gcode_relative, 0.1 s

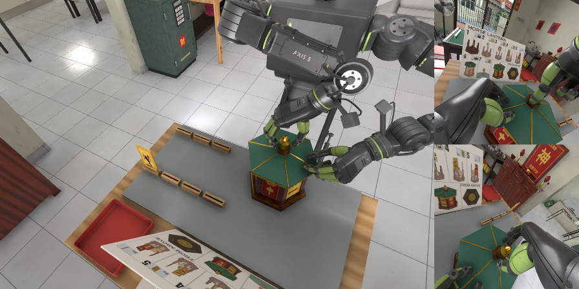R 443 59 226, 2 -4 -100, 41 -91 4, 38, tips 15 20 125, 23 73 126, 6 73 126, -10 40 65, -22 40 58. L 443 134 185, -1 -85 -52, -100 1 1, 9, tips 16 -30 125, 15 -63 125, 6 -44 74, -10 -40 66, -21 -39 60. Base. Camera 876 152 732, -53 -37 -76, -50 86 -8

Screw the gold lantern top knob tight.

T1 G91 G1 X0.9 Y0.1 Z0.1 A0.1 B0.2 C11.5 S37.8
